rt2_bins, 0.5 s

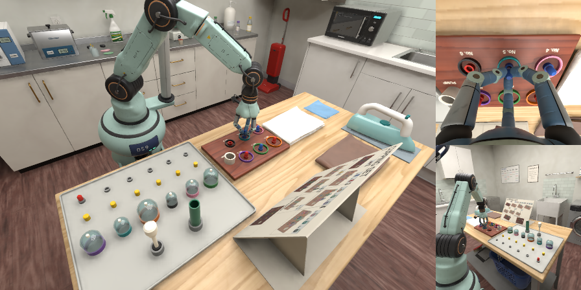R 375 345 56, 0 1 -100, 50 87 1, 8, tips 0 -11 146, 11 6 146, -11 6 146. Base. Camera 872 -198 588, -60 47 -65, 60 80 4

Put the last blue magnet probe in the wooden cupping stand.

0 128 128 121 128 128 128 255 128 128 128 128 128 128 128 128 128 128 128 128
